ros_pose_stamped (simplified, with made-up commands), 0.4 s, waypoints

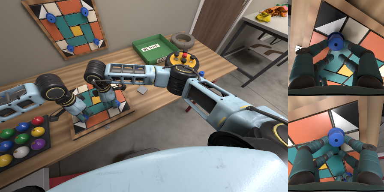R 417 83 48, 0 0 -100, -100 0 0, 26, tips 18 -20 131, 19 22 131, -19 13 129, -19 -13 129. L 386 219 47, -1 0 -100, 77 64 -1, 25, tips 19 21 131, 19 -21 131, -19 -12 129, -19 13 129. Base. Head -14 57. Camera 121 -14 530, 52 -13 -84, -25 -97 0
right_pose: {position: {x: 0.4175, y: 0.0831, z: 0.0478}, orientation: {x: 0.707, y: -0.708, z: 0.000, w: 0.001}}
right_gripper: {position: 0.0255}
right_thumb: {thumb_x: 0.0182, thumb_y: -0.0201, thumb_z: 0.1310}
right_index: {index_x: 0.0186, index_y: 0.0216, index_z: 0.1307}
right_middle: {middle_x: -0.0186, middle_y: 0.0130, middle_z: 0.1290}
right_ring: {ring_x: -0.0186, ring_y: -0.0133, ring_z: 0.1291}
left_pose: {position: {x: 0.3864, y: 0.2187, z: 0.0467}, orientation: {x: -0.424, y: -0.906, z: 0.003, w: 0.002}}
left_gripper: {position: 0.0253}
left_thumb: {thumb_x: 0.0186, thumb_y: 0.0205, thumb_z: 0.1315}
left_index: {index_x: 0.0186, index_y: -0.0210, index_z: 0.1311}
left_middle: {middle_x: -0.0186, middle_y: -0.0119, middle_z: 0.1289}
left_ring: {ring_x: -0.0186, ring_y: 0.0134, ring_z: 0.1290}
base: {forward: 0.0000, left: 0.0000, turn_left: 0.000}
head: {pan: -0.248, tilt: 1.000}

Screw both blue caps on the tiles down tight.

right_pose: {position: {x: 0.4335, y: 0.0715, z: 0.0471}, orientation: {x: 0.210, y: -0.978, z: -0.001, w: 0.002}}
right_gripper: {position: 0.0107}
right_thumb: {thumb_x: 0.0183, thumb_y: -0.0157, thumb_z: 0.1298}
right_index: {index_x: 0.0186, index_y: 0.0152, index_z: 0.1291}
right_middle: {middle_x: -0.0186, middle_y: 0.0126, middle_z: 0.1289}
right_ring: {ring_x: -0.0186, ring_y: -0.0132, ring_z: 0.1287}
left_pose: {position: {x: 0.3664, y: 0.2158, z: 0.0461}, orientation: {x: -0.852, y: -0.524, z: 0.003, w: 0.000}}
left_gripper: {position: 0.0108}
left_thumb: {thumb_x: 0.0184, thumb_y: 0.0157, thumb_z: 0.1303}
left_index: {index_x: 0.0186, index_y: -0.0141, index_z: 0.1292}
left_middle: {middle_x: -0.0186, middle_y: -0.0115, middle_z: 0.1288}
left_ring: {ring_x: -0.0186, ring_y: 0.0131, ring_z: 0.1289}
head: {pan: -0.246, tilt: 0.999}
